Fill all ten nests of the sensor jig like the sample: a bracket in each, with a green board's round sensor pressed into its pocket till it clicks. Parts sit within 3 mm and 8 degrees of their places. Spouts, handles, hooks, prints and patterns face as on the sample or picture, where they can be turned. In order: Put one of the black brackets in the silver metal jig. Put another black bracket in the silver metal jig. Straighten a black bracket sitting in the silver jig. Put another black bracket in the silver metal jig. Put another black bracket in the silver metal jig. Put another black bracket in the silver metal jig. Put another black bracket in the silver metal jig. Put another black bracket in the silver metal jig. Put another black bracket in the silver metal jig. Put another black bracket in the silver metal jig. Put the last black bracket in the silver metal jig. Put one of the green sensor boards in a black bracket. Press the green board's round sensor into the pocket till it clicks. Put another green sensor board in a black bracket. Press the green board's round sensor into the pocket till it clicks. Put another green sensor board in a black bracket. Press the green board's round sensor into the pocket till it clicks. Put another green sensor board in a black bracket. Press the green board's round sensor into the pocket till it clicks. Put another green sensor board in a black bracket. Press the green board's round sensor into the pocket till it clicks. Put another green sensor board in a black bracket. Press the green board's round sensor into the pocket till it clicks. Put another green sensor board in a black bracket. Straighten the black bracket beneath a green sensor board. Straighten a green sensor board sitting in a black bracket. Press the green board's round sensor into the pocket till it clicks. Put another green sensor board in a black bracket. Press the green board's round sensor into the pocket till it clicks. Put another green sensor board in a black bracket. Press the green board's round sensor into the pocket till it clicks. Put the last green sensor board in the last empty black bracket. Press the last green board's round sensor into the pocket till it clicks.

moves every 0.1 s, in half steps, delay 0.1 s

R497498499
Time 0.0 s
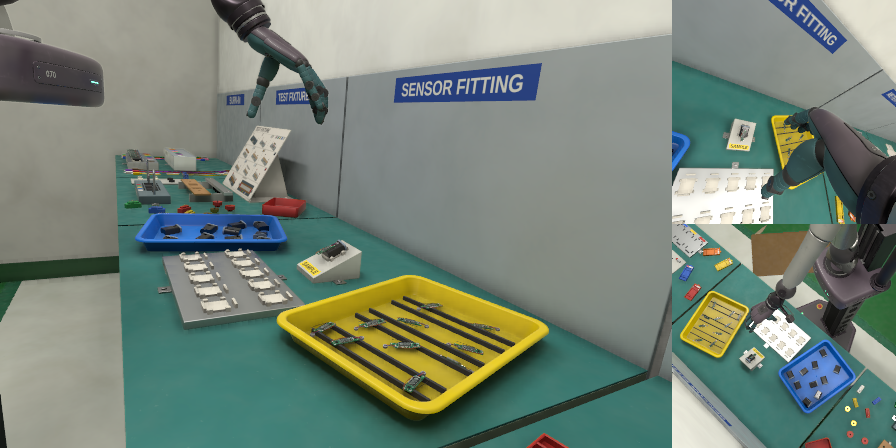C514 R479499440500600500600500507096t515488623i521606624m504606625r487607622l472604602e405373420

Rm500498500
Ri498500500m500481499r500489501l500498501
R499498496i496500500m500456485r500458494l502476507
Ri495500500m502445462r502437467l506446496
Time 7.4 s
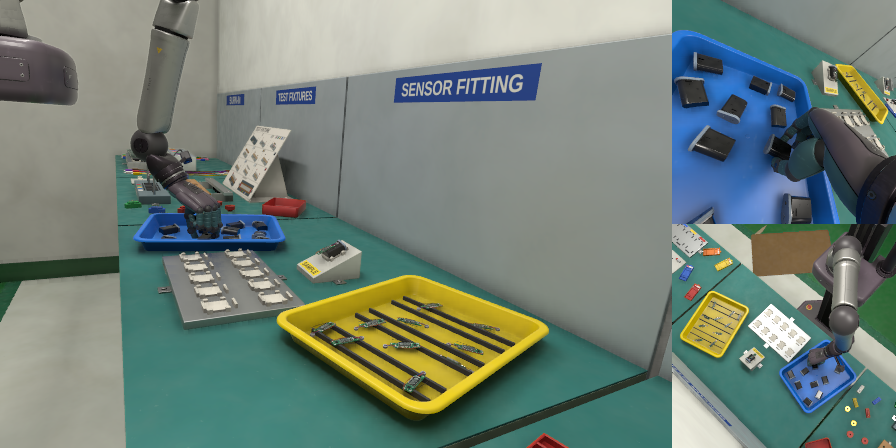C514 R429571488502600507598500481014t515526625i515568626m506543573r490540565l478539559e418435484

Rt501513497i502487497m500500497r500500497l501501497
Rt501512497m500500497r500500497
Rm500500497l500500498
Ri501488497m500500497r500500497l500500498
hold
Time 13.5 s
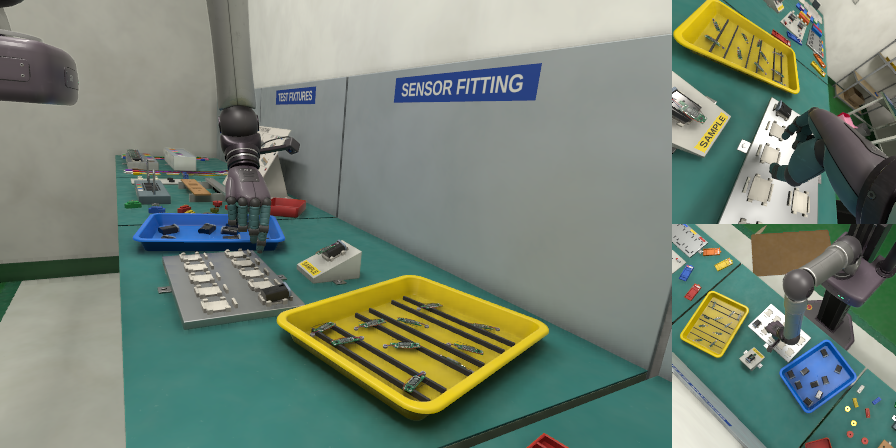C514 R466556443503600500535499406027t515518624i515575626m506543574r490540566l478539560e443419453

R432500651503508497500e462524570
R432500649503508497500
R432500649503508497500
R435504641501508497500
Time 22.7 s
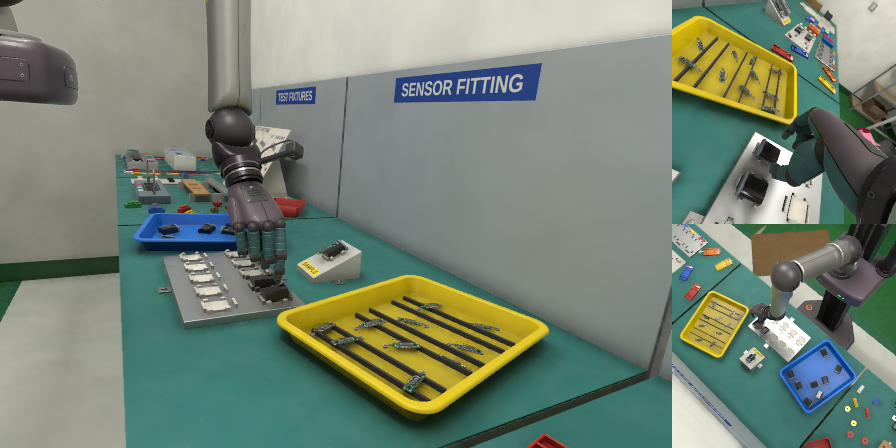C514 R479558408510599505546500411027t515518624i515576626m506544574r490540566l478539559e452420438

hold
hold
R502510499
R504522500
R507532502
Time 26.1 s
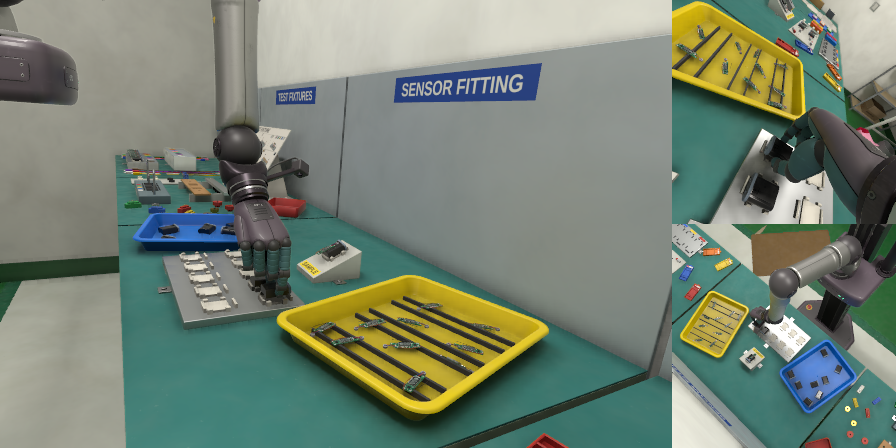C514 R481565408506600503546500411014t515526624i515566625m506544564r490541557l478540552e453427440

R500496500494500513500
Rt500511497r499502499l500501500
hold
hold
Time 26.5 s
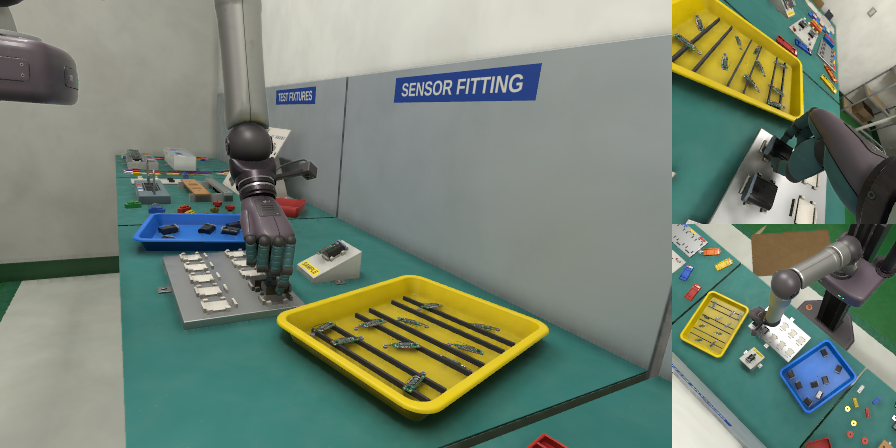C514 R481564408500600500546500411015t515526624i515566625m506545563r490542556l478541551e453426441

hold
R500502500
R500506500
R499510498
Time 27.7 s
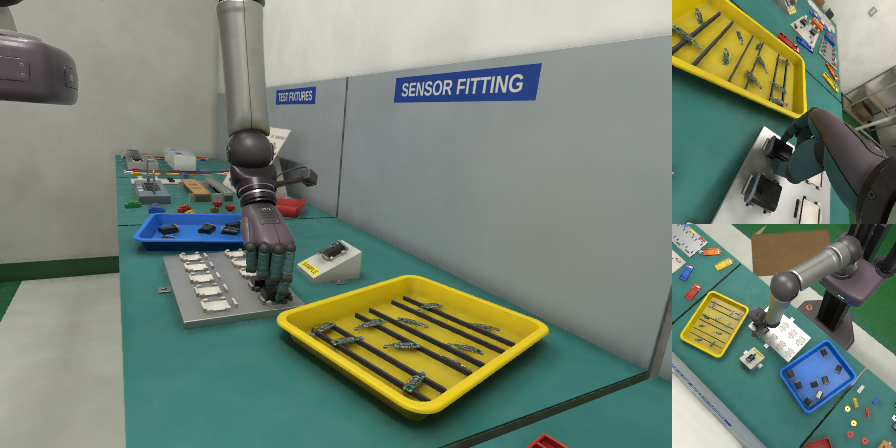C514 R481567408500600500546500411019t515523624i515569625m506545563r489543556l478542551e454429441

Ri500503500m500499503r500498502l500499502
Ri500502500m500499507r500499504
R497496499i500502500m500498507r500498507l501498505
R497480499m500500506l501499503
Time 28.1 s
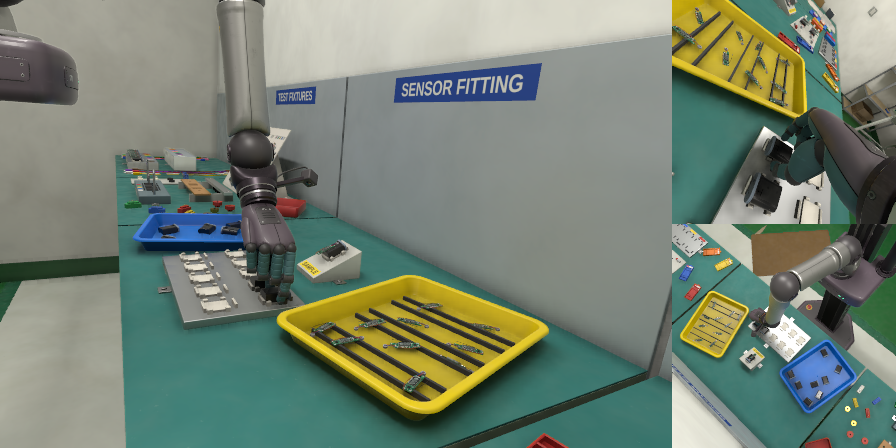C514 R481567408500600500546500411023t515520624i515572625m506544568r490542559l478541553e454429441

R494460502m500500505r500500504
R482440520502498499500r500500502l501499503
R461434544502496499500t500498500i500502500r500500502
R432450581502492499500
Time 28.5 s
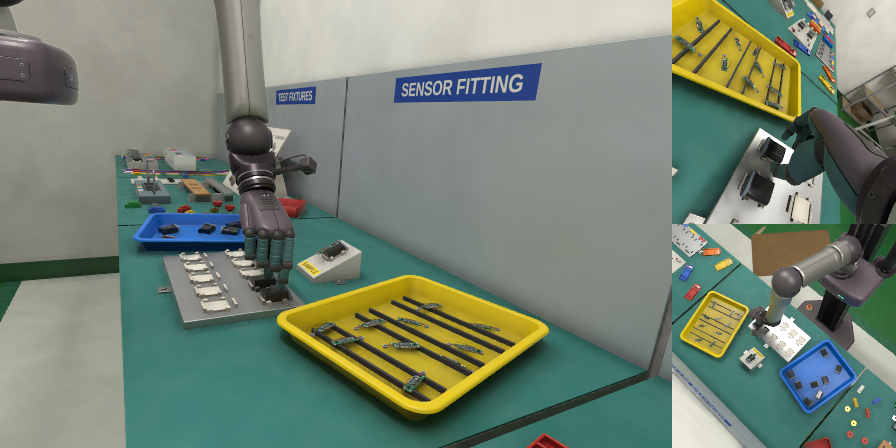C514 R479559411500600500546500411024t515520624i515574625m506543574r490541564l479539558e450421442

R409472606501490497500r500500501l500500502
R395492624501488497500r500499501
R390498628501488497500e443496587
R388500629502488499500e440500584
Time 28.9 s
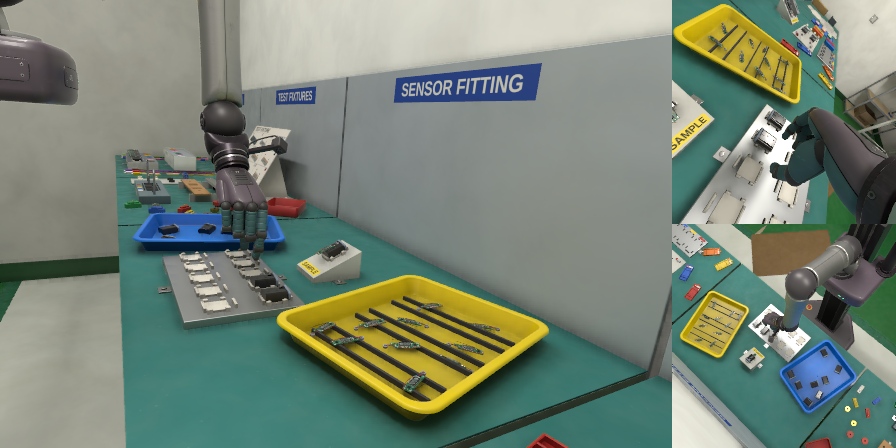C514 R465556428501600501551500414026t514518624i515576625m506543574r490540566l478539560e444417450

R389500627502488499500
R390500628502488499500
R390500628502488499500
R390500628501488497500
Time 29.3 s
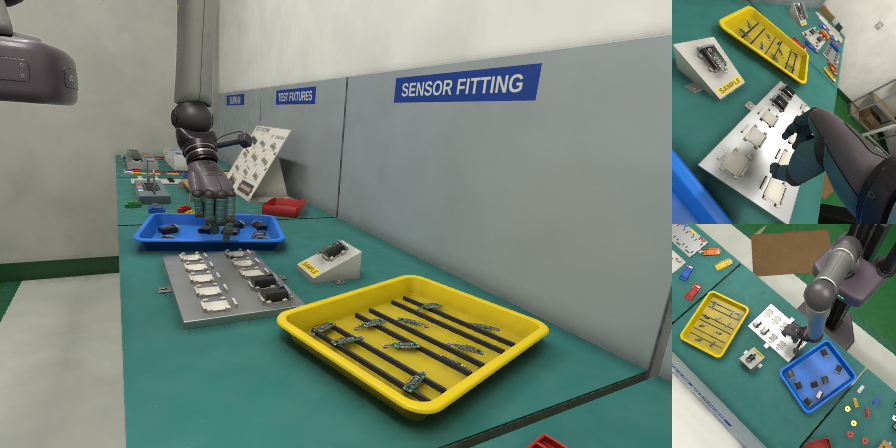C514 R447556451502600502557500418026t514518624i515576625m506543574r490540566l478539560e434417464

R390500628503488497500
R390500628504486499500
R390498628504486499500
R389498627502488499500
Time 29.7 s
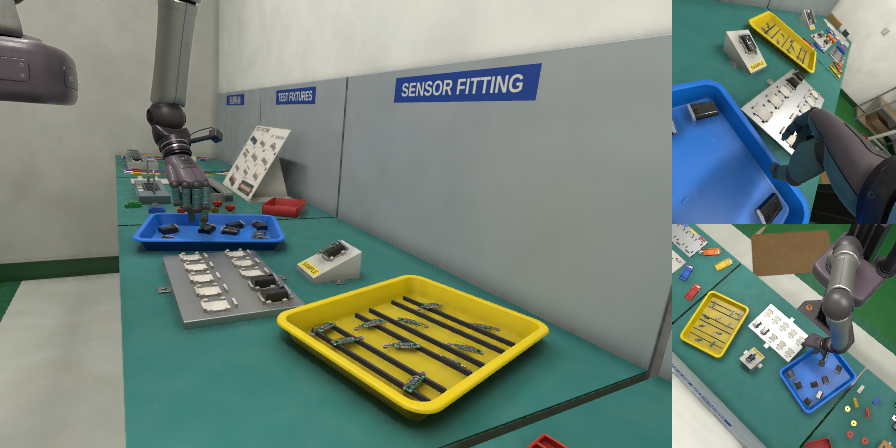C514 R426556476504600503564500423026t514518624i515576625m506543574r490540566l478539560e420420477

R391500626501488497500e428530554
R394504623502488499500e428536552
R403510613502488499500
R429524580502492499500
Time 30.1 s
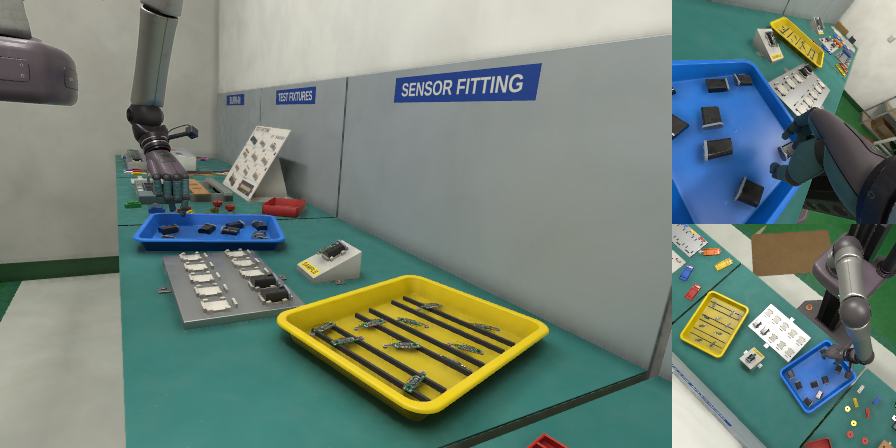C514 R410556495505600504569500427026t514518624i515576625m506543574r490540566l478539560e411424484

R459538545
R485532516
R495518504
hold
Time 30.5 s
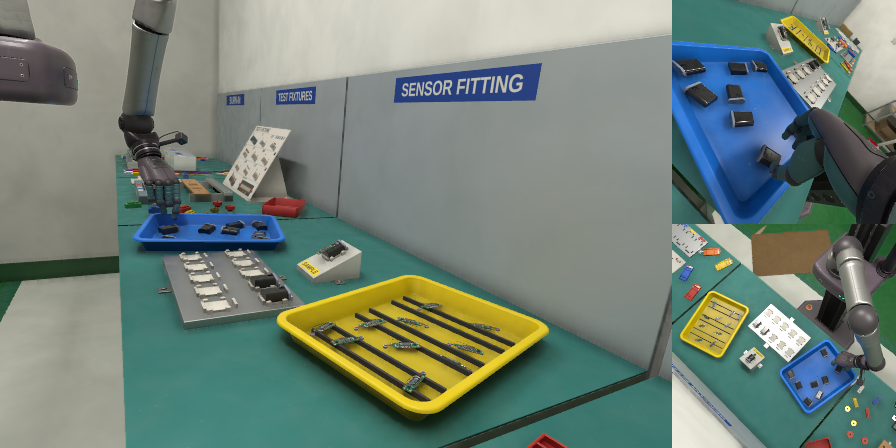C514 R403562504505600504570499429026t514518624i515576625m506543574r490540566l478539560e405432490

hold
hold
R497510499
R496522501
R494534502
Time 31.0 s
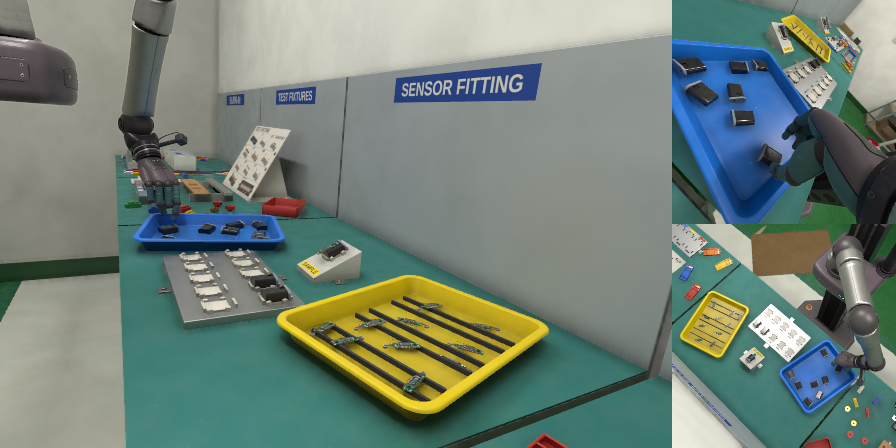C514 R403562504505600504570500429026t514518624i515576625m506543574r490540566l478539560e405432490

R496538501
R497536499
R499530496
R499520496
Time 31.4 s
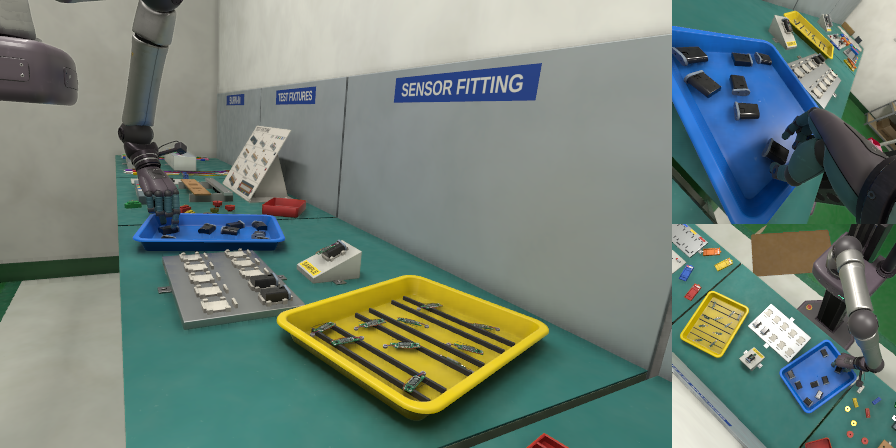C514 R402569504505600504570500429026t514518624i515576625m506543574r490540566l478539560e404439492

hold
hold
Rt500505500i500496500
hold
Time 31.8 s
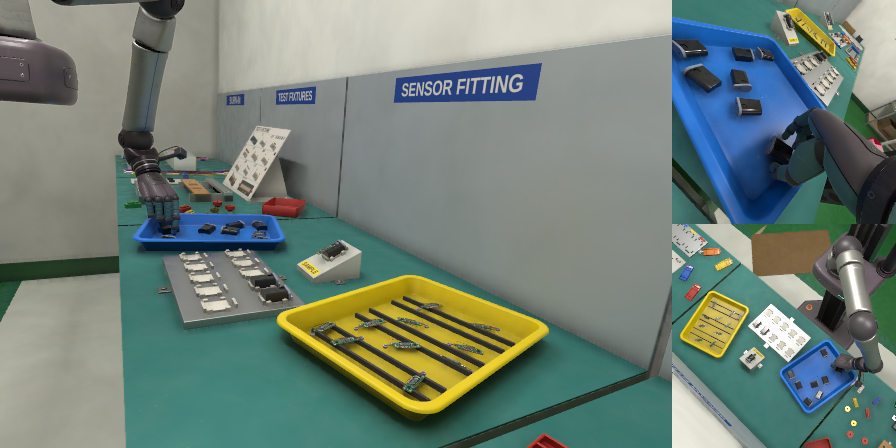C514 R402571504505600504570500429026t514518624i515576625m506543574r490540566l478539560e404441493

Rt500505500i500496500
Rt500504500i500496500
Rt500504500i500496500
Rt500504500i500496500
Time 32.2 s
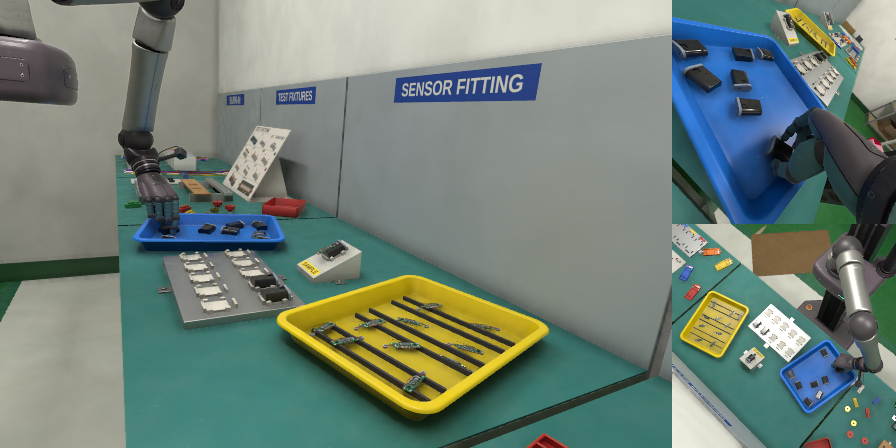C514 R402571504505600504570500429019t515524624i515571625m506543574r490540566l478539560e404441493

Rt500504500i500495500
Rt501500500i500499500
Rt501504499i501495499l501500499
Rt501509498i501491498m500500497r500500497l501500497
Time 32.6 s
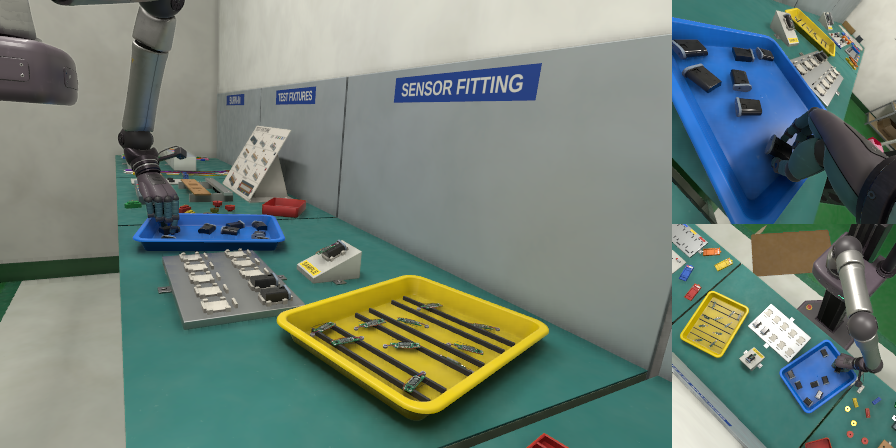C514 R402571504505600504570500429015t515526625i515569626m506543574r490540566l478539560e404441493

Rt501512497i502489497
Ri501490497m500500497r500500497l501500497
Rt500512497i501489497m500500497r500500497l501501497
Rm500500497
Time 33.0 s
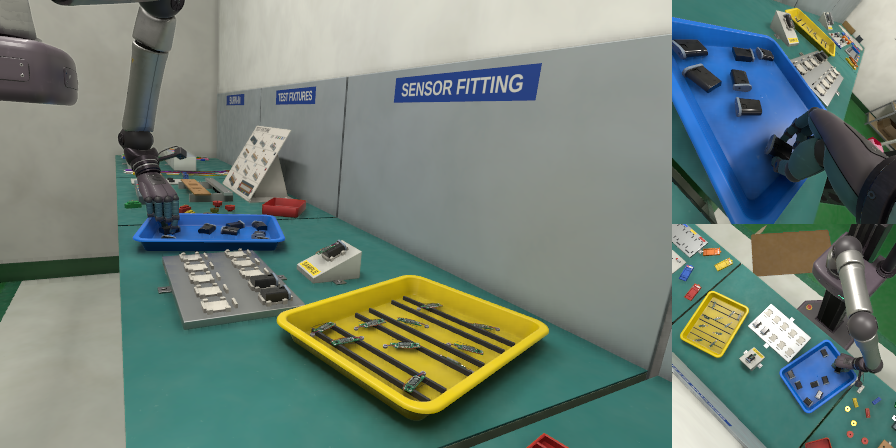C514 R402571504505600504570500429013t515527624i516567625m506543571r490540563l479539556e404441493

Rm500500497r500500497l500500498
Rm500500497r500501497l500500498
hold
R499488498m500500497r500501498l500501498
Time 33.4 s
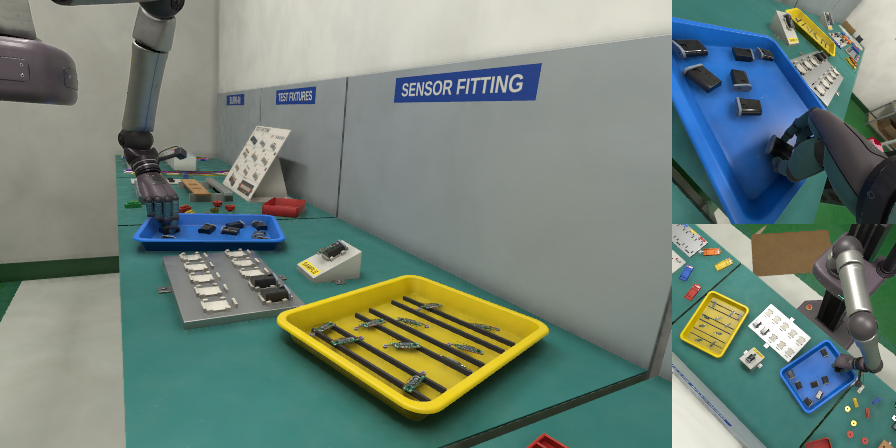C514 R402571504505600504570500429013t514527624i515567625m507544567r490540559l479540553e404441493

R499468498
R510438488
R531410467500504500500m500501498r500501498l500501499
R559412435501508502500e544406452
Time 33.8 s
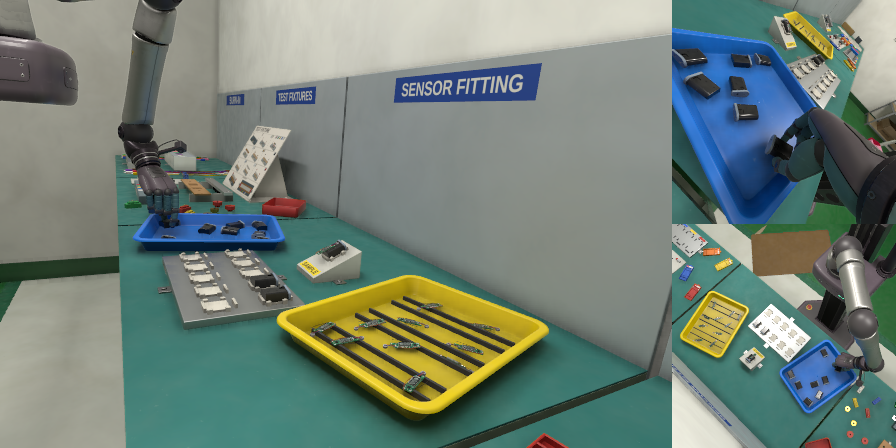C514 R403565503505600505570500429013t514527624i515567625m507544564r490541558l478540552e404437491

R589438405499512503500
R608472383497514503500r500502499
R619490373497516503500
R621496372497516503500
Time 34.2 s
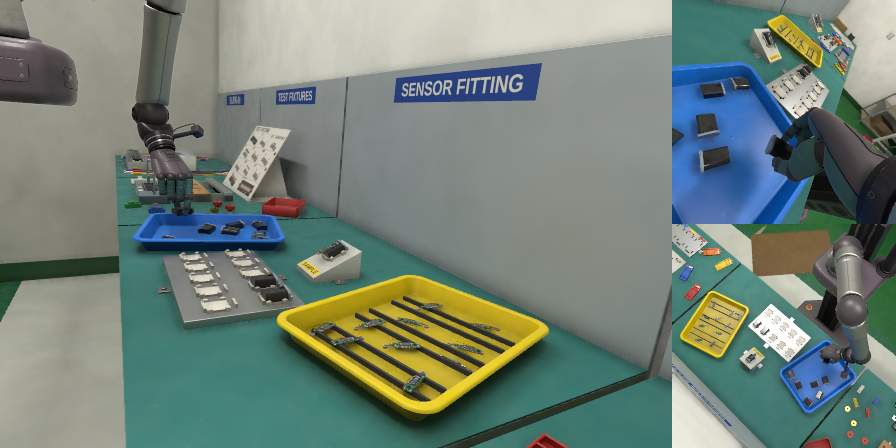C514 R417555488504600504565500424014t514527624i515567625m507545563r490543556l478541551e414423483

R622498369499518503500
R622498369499518503500e571480433
R621498367499518503500e565486433
R620498370496516501500e565488429
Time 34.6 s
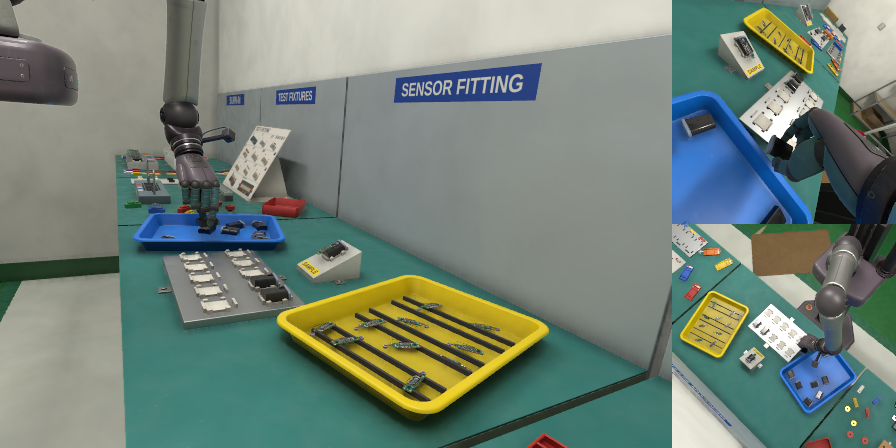C514 R439555466502600503557501418014t514527624i515567625m507545563r490543556l478541551e427418471

R620498370496516501500e566494424
R618506375496516501500e566504424
R611520384498516501500e562520432
R586538409498512501500e555540452
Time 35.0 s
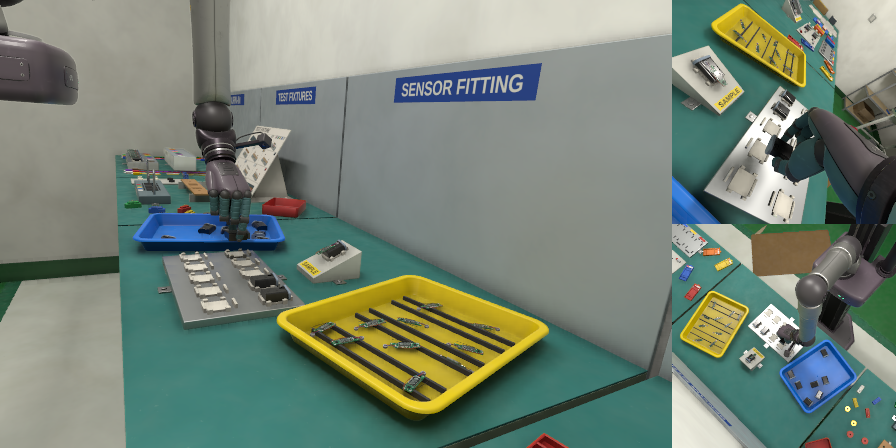C514 R461556442500600500548500412014t514527624i515567625m507545563r490543556l478541551e441417455

R551552443e540552481
R522548473e523548500
Re511532507
R499512496
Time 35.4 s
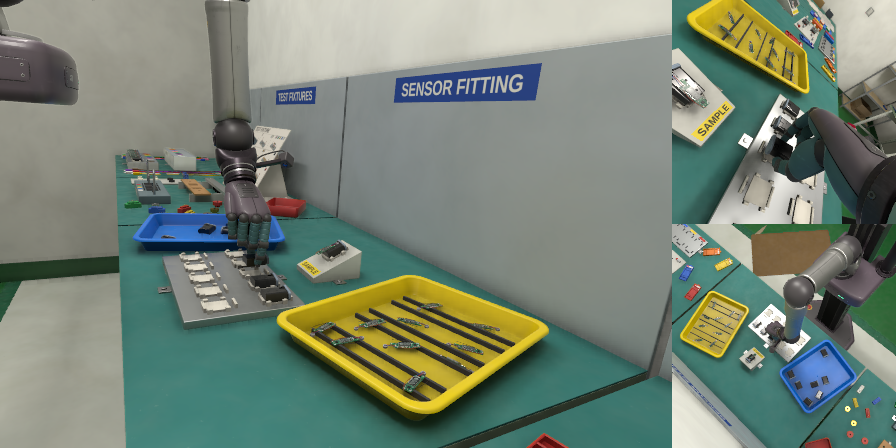C514 R468564435500600500546500411014t514527624i515567625m507545563r490543556l478541551e446424453

R499502498500500500500
R499500498
hold
hold
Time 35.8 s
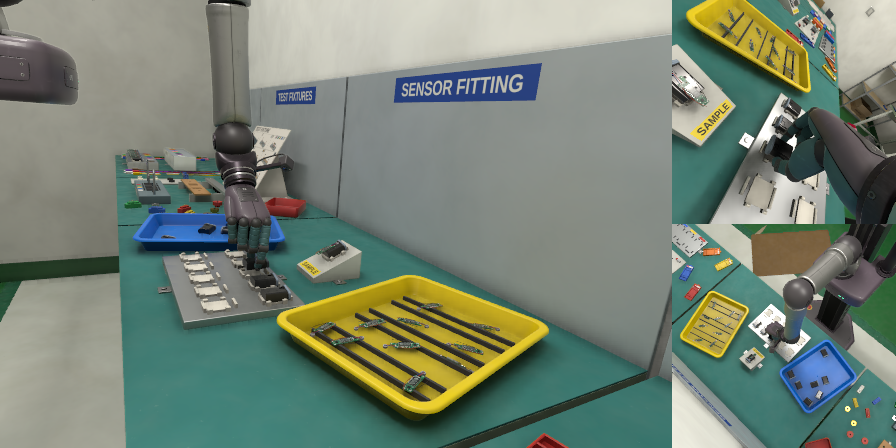C514 R468565435500600500546500411014t514527624i515567625m507545563r490543556l478541551e447426453

R498504501500504500500
R496510501500510500500
R496516501
R498516501t501509498i501492498
R497512499t500503500i500497500
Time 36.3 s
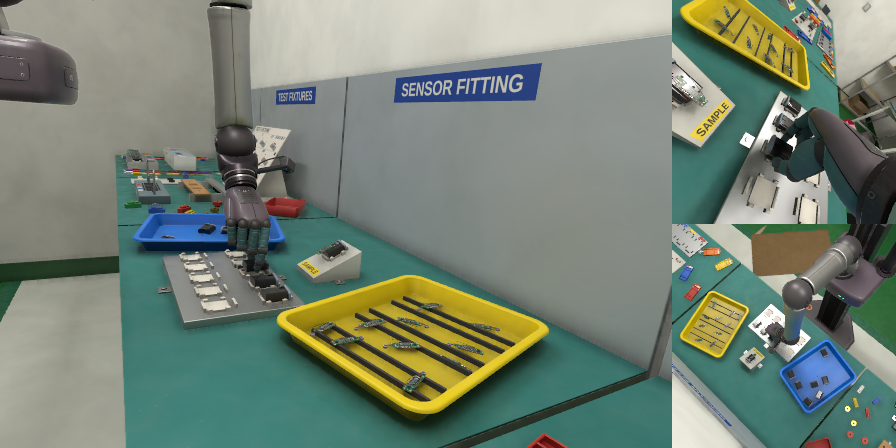C514 R468566435500600500542500409014t514527624i515567625m507545563r490543556l478541551e448427453

Rt500499500i500501500
Rt500497500i500503500
Rt500495500i500505500
Rt501493500i500506500m500499505r500498504l500500503
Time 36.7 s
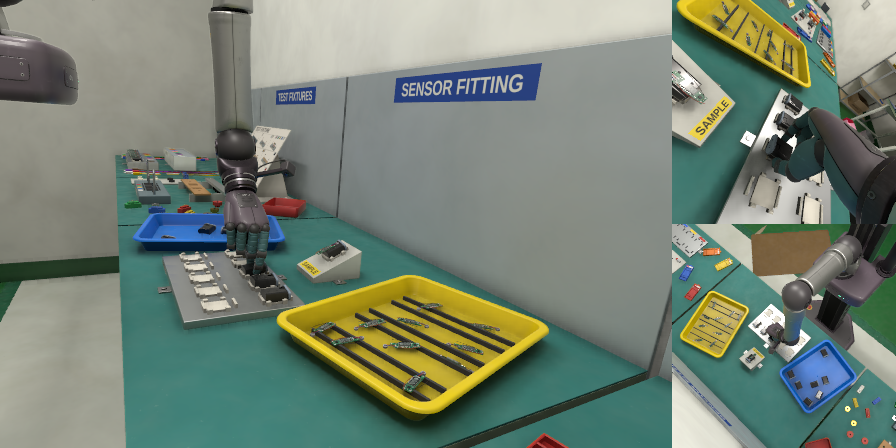C514 R468567435500600500542500409016t514526624i515569625m507545563r490543556l478541551e448428453

R499500498t501495500i500503500m500498507l500499503
Rm500498507r500498507l501498506
R499496498m500500506r500500504
R499480498m500501504r500500504l500500503
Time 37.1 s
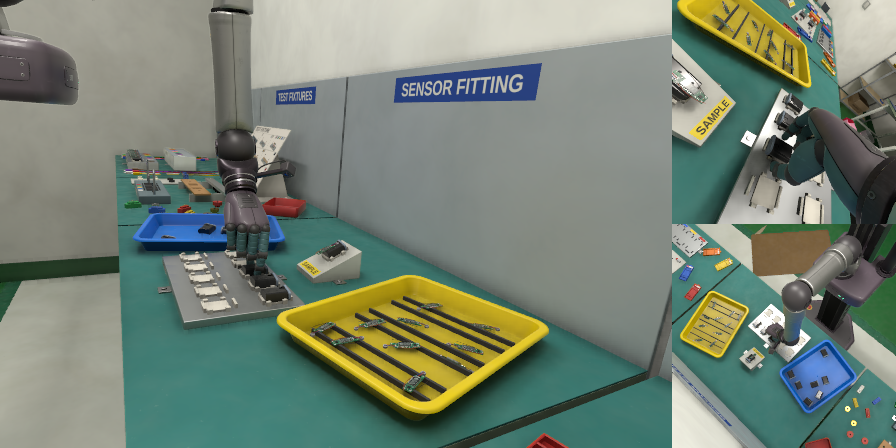C514 R468568435500600500542500409024t515520624i515574625m507542569r490541560l478540555e448429453

R497460503m500501503l500500502
R486440526500506500500r500500502l500500502
R474434557501512502500
R458450599501518502500r500499501
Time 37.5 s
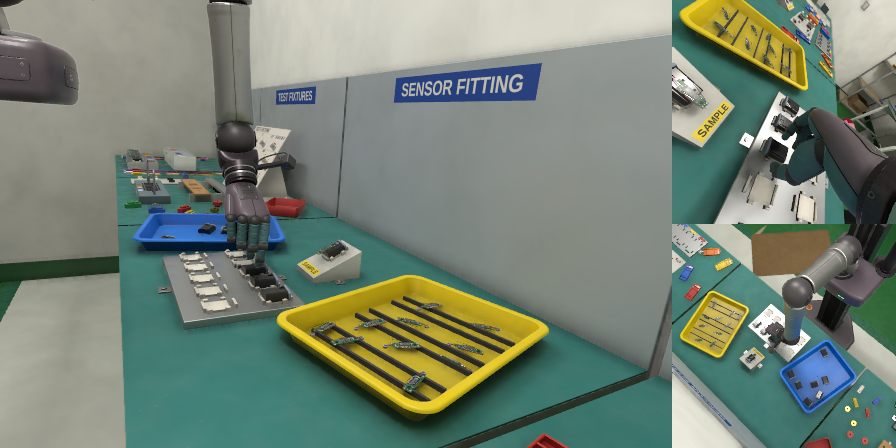C514 R467562436500600500541500409024t515519624i515574625m507543573r490541564l478539559e447424452

R444474632500522504500r500499501e475498537
R436492654500526504500
R431500660500528504500
R431500660500528504500
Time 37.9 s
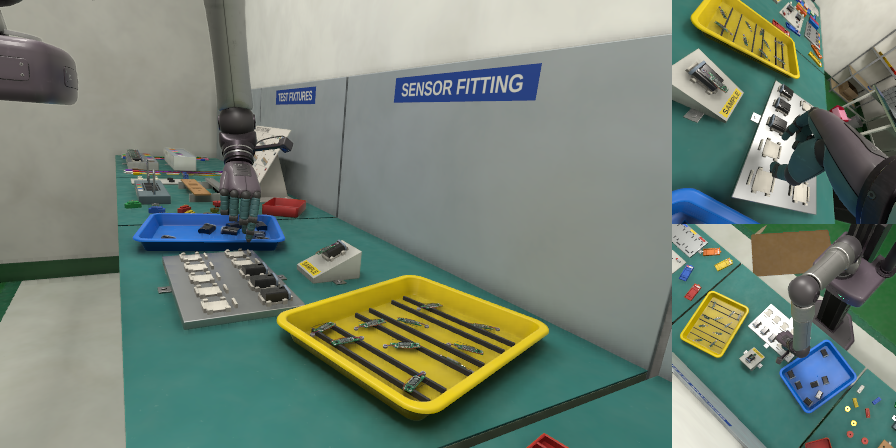C514 R459556456499600500530500405024t515519624i515574625m507543574r490540566l478539559e442421456

R431500658500528504500
R431498660500528506500e469558565
R433500659500528504500
R436504654500528504500
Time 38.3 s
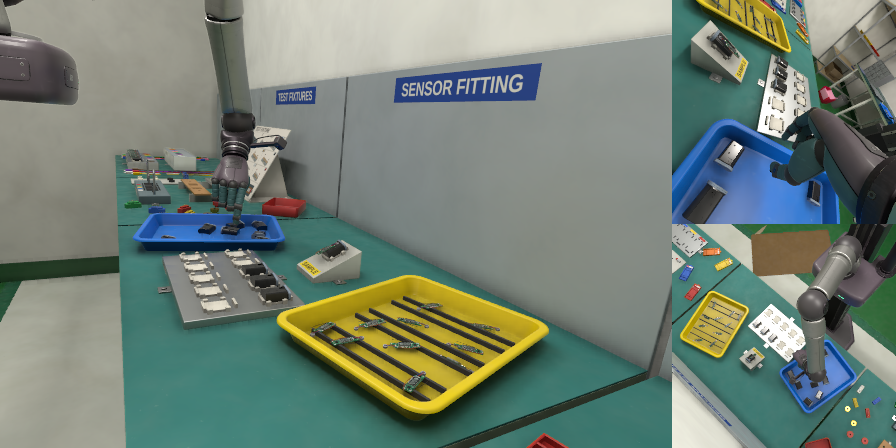C514 R448556484496600499513500401024t515519624i515574625m507543574r490540566l478539559e438429467

R439510640501526504500
R456524600501518504500
R474536557501510502500
R491532521
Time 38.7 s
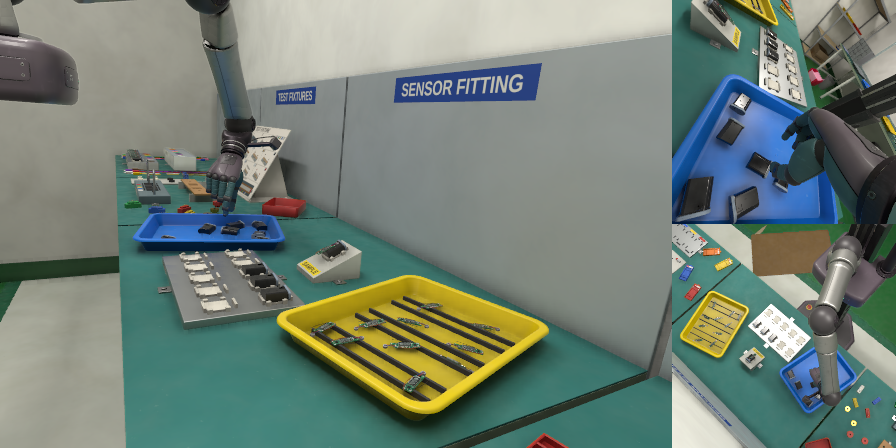C514 R437559510493600499497499400024t515519624i515574625m507543574r490540566l478539559e431445478

R498518505502502499500
hold
hold
hold
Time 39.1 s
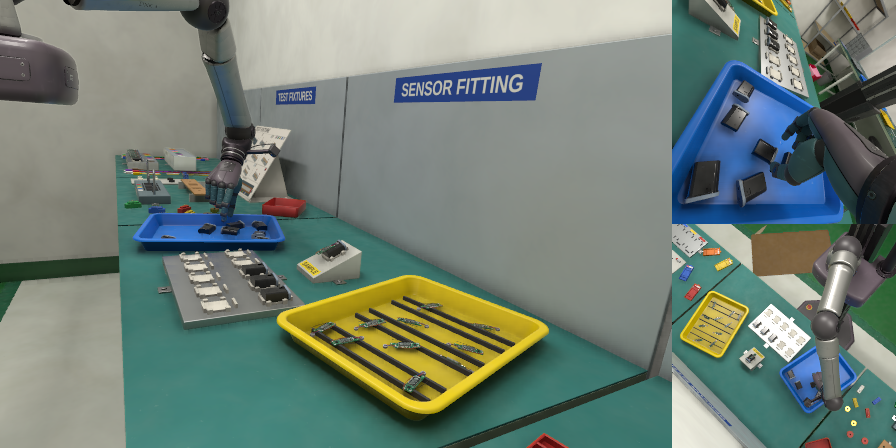C514 R436562512493600500496499400024t515519624i515574625m507543574r490540566l478539559e430447479

hold
R508508497t500498500i500502500
R514518497
R516532496
R511538496
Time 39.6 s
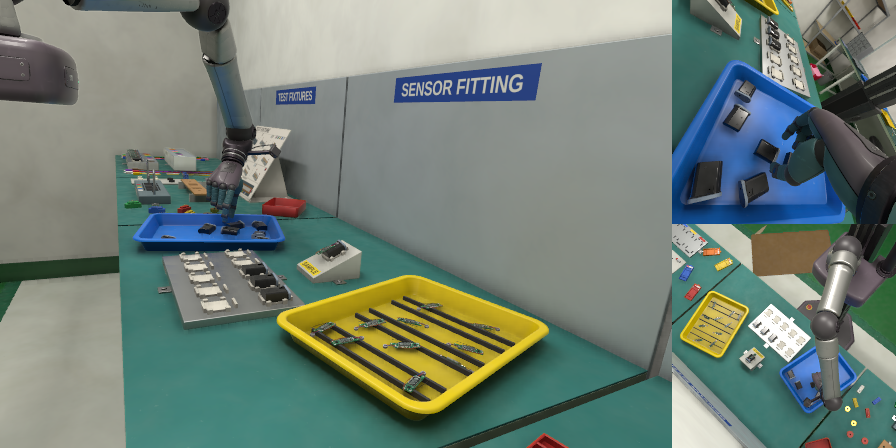C514 R438563512493600500496500400026t515518624i515575625m507543574r490540566l478539559e431449479

R508538497
R503532497
R501520497
hold
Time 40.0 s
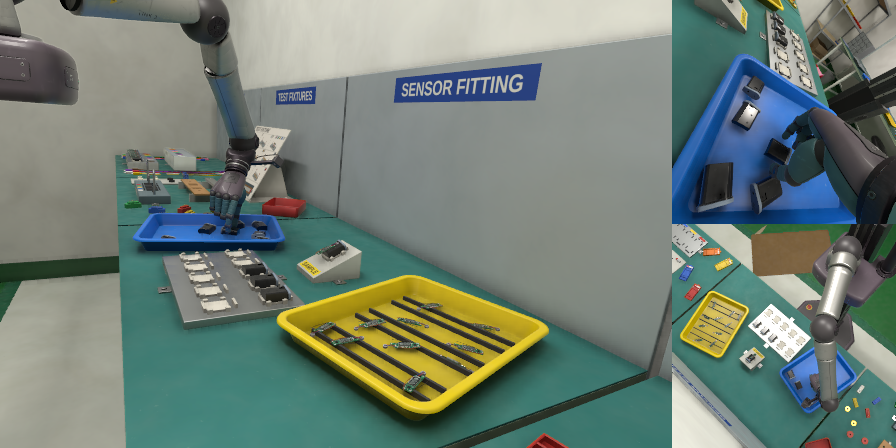C514 R439570512493600500496500400027t515518624i515576625m507543574r490540566l478539559e431455479

hold
Rt500506500i500495500
hold
Ri500495500
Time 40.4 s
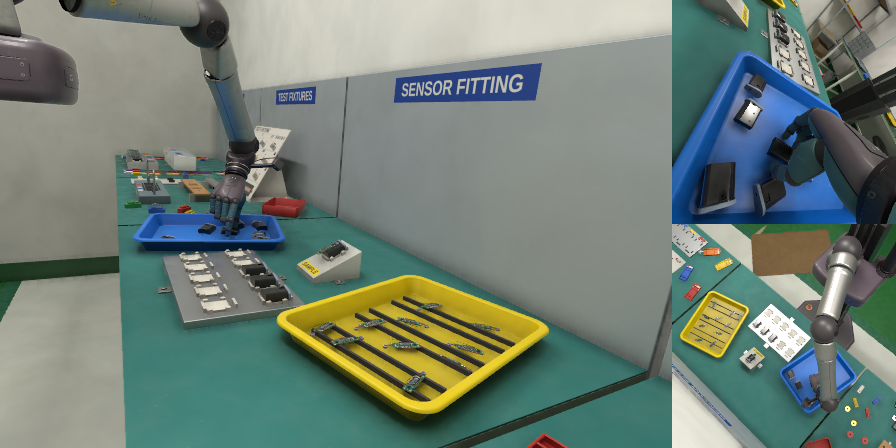C514 R439571512493600500496500400023t515520624i515574625m507543574r490540566l478539559e430456480

Rt500504500i500495500
Rt500504500i500495500
Rt500504500i500495500
Rt500504500i500495500
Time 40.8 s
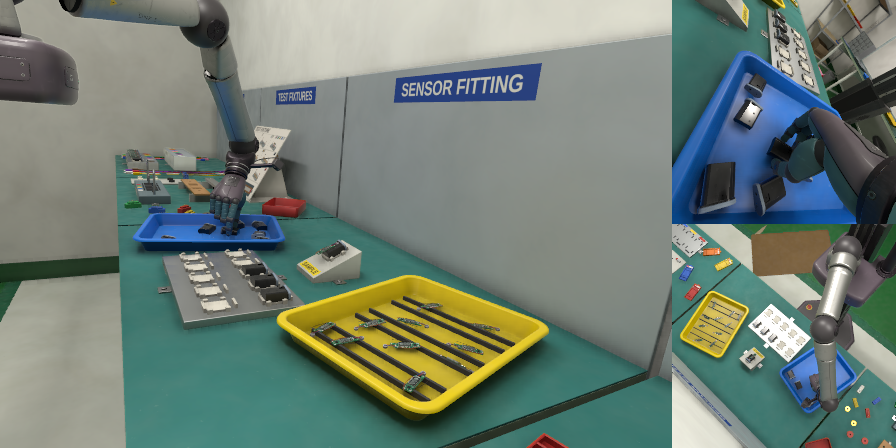C514 R439571512493600500496500400016t515525624i515569625m507543574r490540566l478539559e430456480

Ri501497499
Rt501507498i502493498m500500498r500500498l501500499
Rt501511497i502489497m500500497r500500497l501500497
Rm500500497
